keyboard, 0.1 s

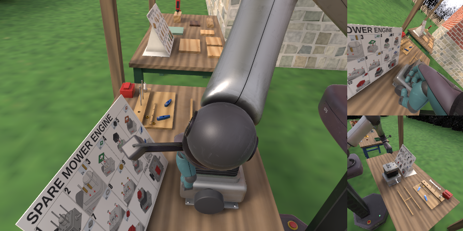R 31 377 309, 0 100 0, -11 0 99, 8, tips 17 31 107, 18 63 108, 7 43 74, -10 40 66, -21 39 60. Base. Camera 628, 1 59 81, 100 -3 0

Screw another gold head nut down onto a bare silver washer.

> a5 f4 w23
